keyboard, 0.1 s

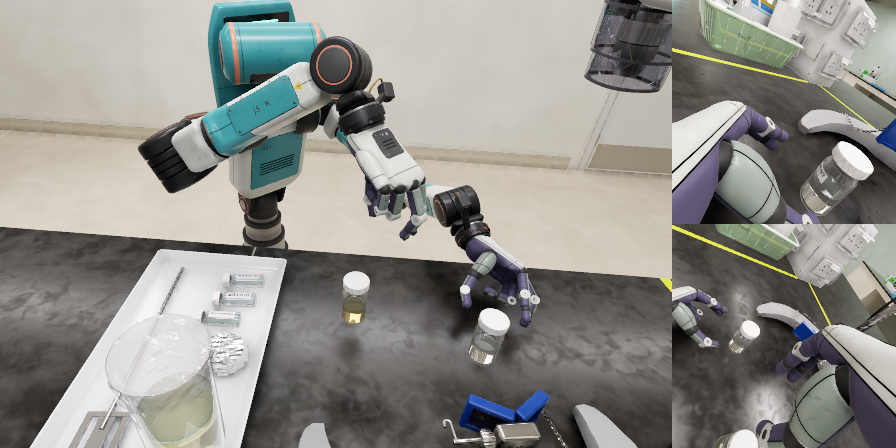R 97 349 503, 0 100 -1, 68 0 -73, 51, tips 15 14 122, 24 80 123, 6 81 122, -9 31 78, -18 32 70. L 290 510 483, -32 42 -85, -93 0 36, 79, tips 15 -1 122, 24 -94 122, 6 -95 123, -8 -31 78, -18 -32 71. Camera 557, 3 58 81, 100 -4 0

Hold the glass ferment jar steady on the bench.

L> a3 f2 s7 x2 thumb 0 -1 0 middle 0 2 0
